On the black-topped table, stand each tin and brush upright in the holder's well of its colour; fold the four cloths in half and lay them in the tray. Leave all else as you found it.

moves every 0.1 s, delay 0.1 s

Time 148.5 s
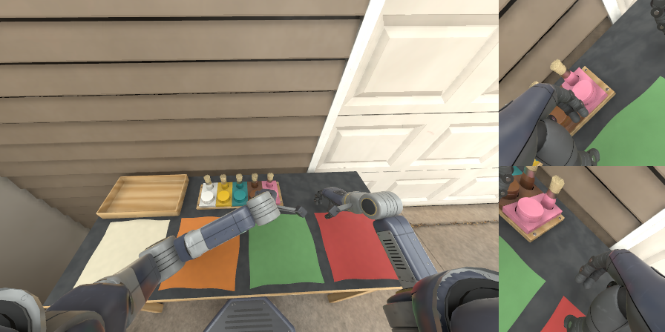C545 R575645331497600500475499597046t515516625i524577625m507577626r490540566l479539559e602619236 L523646330503600500483500401045t515483624i523423625m506423625r490460566l478461559e445622280

hold
hold
hold
hold
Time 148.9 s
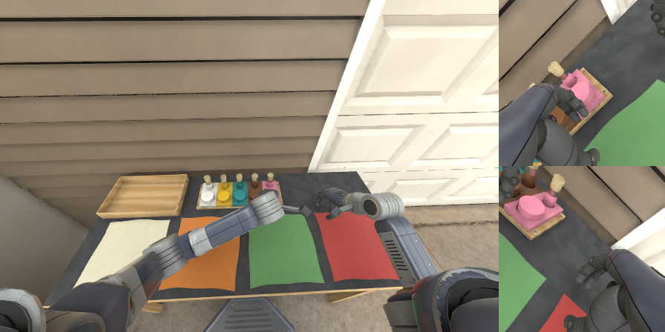C545 R575646331497600499475500597046t515516625i524577625m507577626r490540566l479539559e602619235 L525646330503600500484500401045t515483624i523423625m506423625r490460566l478461559e448621281

hold
R499499498 L498500499
L497500499
R498499499
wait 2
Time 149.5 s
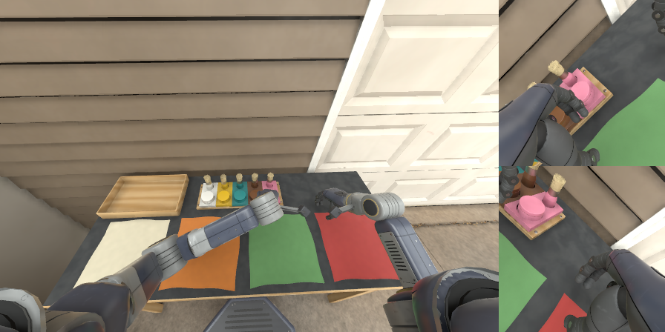C545 R575646331497600499475500597046t515516625i524577625m507577626r490540566l479539559e602619235 L524646330503600500484500401045t515483624i523423625m506423625r490460566l478461559e447622281

hold
B498495500
B493484500
L501499498500500500500 B488472500
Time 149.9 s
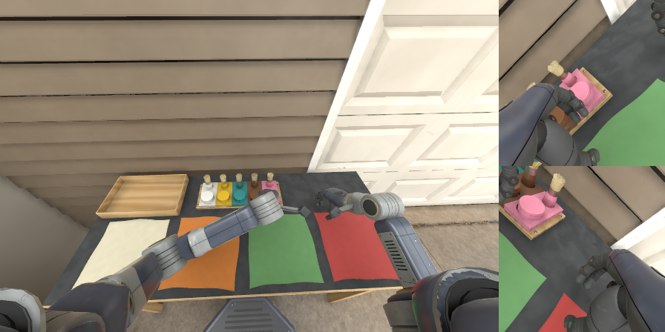C545 R576645330497600499475500597046t515516625i524577625m507577626r490540566l479539559e604619234 L525646330504600500484500401045t515483624i523423625m506423625r490460566l478461559e449622280

L504499497 B484461500
B480453500
B477447500
B476444500
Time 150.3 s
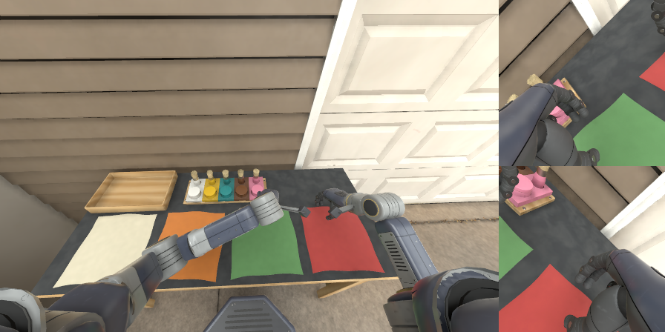C545 R575646330497600499475500597046t515516625i524577625m507577626r490540566l479539559e602619234 L524646330503600500484500401045t515483624i523423625m506423625r490460566l478461559e447622281

B476443500
B477445500
B479450500
B482458500
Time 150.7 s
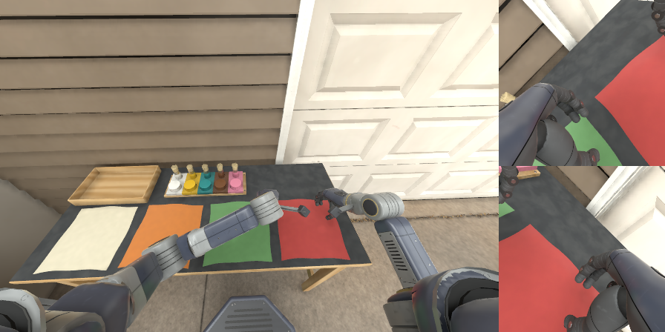C545 R575646331496600499475500597046t515516625i524577625m507577626r490540566l479539559e599619236 L524646330503600500484500401045t515483624i523423625m506423625r490460566l478461559e444622282

B486467500
B491478500
B496490500
hold
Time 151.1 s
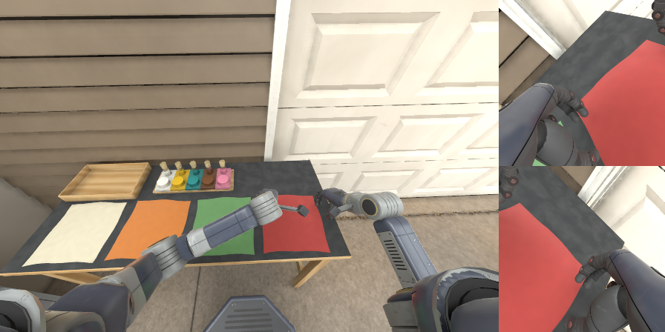C545 R574646331496600499475500597046t515516625i524577625m507577626r490540566l479539559e600619236 L523646330503600500484500401045t515483624i523423625m506423625r490460566l478461559e445622282

hold
hold
hold
hold
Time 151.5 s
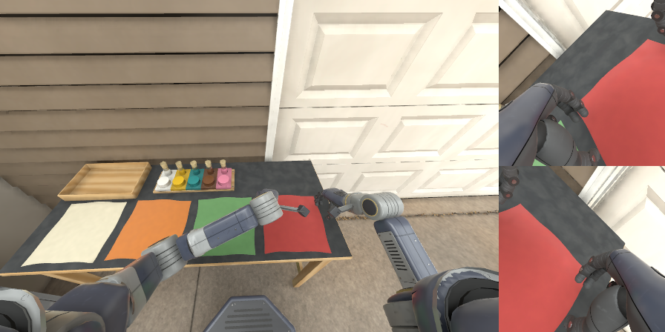C545 R575646331497600499475500597046t515516625i524577625m507577626r490540566l479539559e603619235 L524646330503600499484500401045t515483624i523423625m506423625r490460566l478461559e448622281

hold
hold
hold
R498507499 L498507499
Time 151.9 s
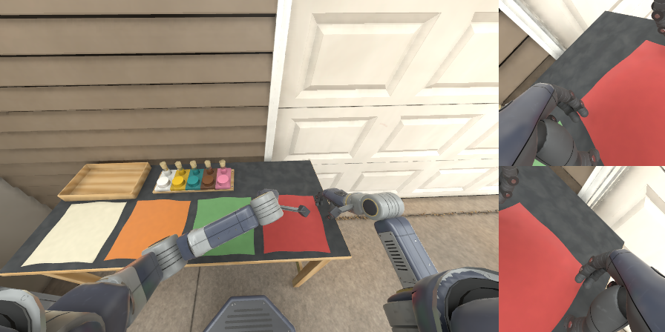C545 R575646331497600499475500597046t515516625i524577625m507577626r490540566l479539559e602619235 L524646330503600500484500401045t515483624i523423625m506423625r490460566l478461559e447622281

R499515498 L499515498
R499520498 L498521498
R498523498 L497524499
R498525499 L497525499
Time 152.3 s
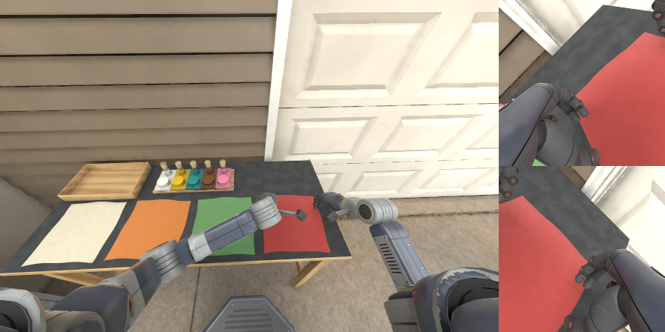C545 R575653331497600499475500597046t515516625i524577625m507577626r490540566l479539559e600621233 L523653330503600499484500401045t515483624i523423625m506423625r490460566l478461559e446624278

R498523499 L497523499
R499518498 L498518499
R499512498 L498512499
R499506499 L499506499
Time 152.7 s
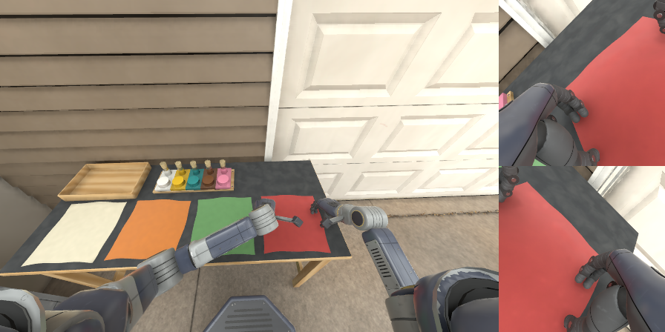C545 R574662330497600499475500597046t515516625i524577625m507577626r490540566l479539559e596623230 L523662330503600499484500401045t515483624i523423625m506423625r490460566l478461559e445626274

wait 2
L499499499
hold
R499500499 L499501499
R499502499 L499502499
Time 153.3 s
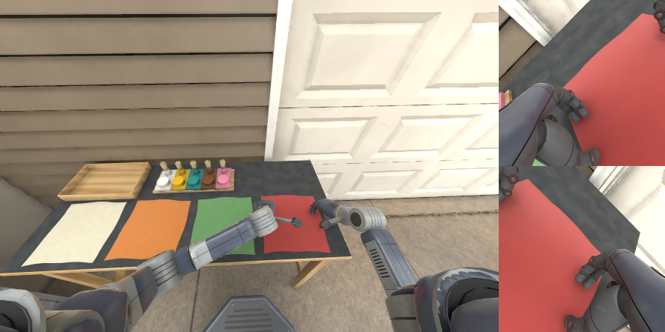C545 R574663330497600499475500597046t515516625i524577625m507577626r490540566l479539559e595623230 L523663330503600500484500401045t515483624i523423625m506423625r490460566l478461559e445627273

R499504499 L499502499
R500503499 L500502499
R500504498 L500503499
Rm500501500
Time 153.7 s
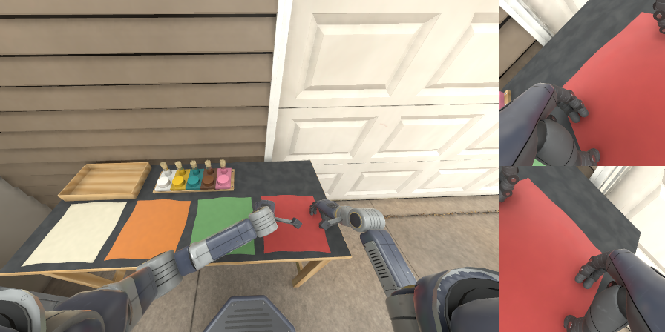C545 R574664331497600500475500597046t515516625i524577625m507577625r490540566l479539559e595623230 L523664330503600500484500401046t515484624i523423625m506423625r490460566l478461559e445627273

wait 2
Lm501499500
L499503498
Rm499500500
Lm500499501
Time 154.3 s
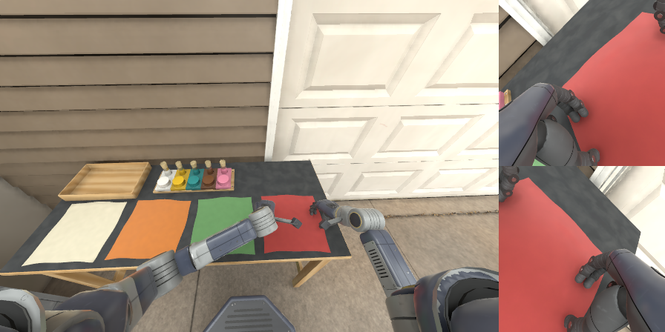C545 R574664331497600499475500597046t515516625i524577625m506577625r490540566l479539559e595623230 L523664330503600500484500401046t515483624i523423625m507423625r490460566l478461559e445627273

Rt501500499 L500503499
hold
Rt501504500i500496500m500497501 Lt500496500i500504500m500503500
Ri500495500m500496501 Lt500495500m500504500
Ri500495500 Li500504500m500505500
R500504499t500505500i500495500m500495500 Lt500495500i500504500
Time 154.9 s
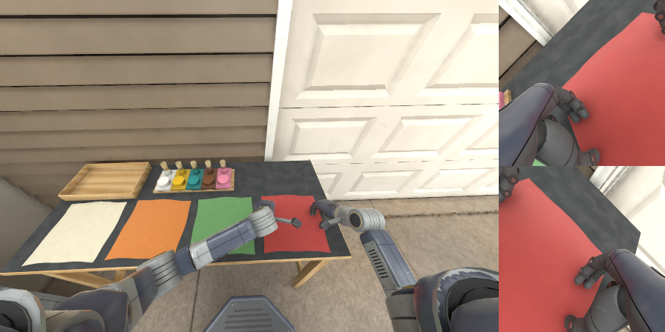C545 R574664331497600500475499597043t515516624i524572625m506577626r490540566l479539559e595623230 L523664331503600500484500401043t515483625i523427625m506424625r490460566l478461559e445627273

Ri500495500m500499500 Li500504500m500505500
Rt500501500i500495500 Lt500499500i500504500m500499500
Ri500495500 Li500504500m500499500
R500503499i500495500 Li500504500
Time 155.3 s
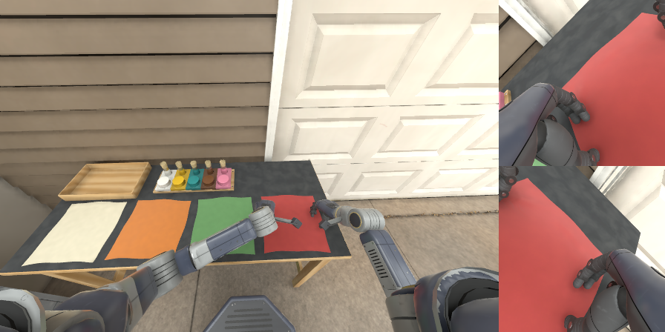C545 R574664331497600500475499597041t514516625i524567625m506577625r490540566l479539559e595623231 L523664331503600500484500401040t515483625i523431625m506425625r490460566l478461559e445627273

Ri500495500 L499502499i500504500
Ri500495500 Li500504500
Ri500495500 L499503499i500504500
Ri500494500 Li500504500
